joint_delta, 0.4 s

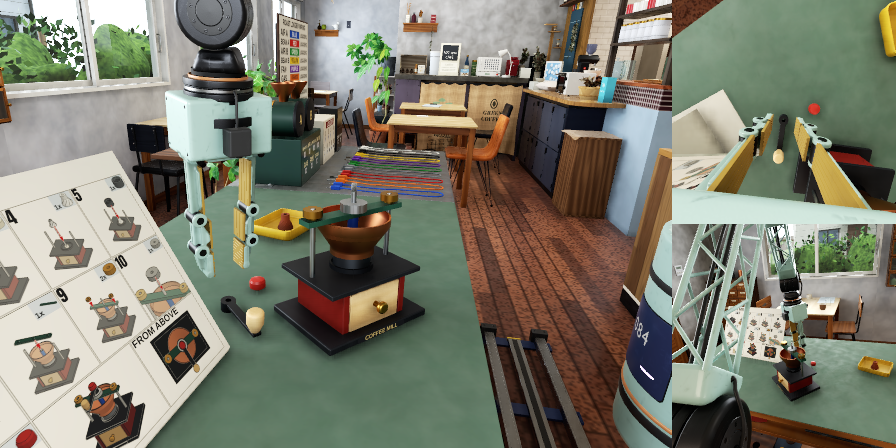R joints -7 40 108 -8 30 55, 784 70 96, 6 -6 -100, -66 -75 1, 44. Torso joints 145. Camera 503 674 380, 17 -93 -34, -98 -19 2

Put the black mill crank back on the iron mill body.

R500502508496483505500
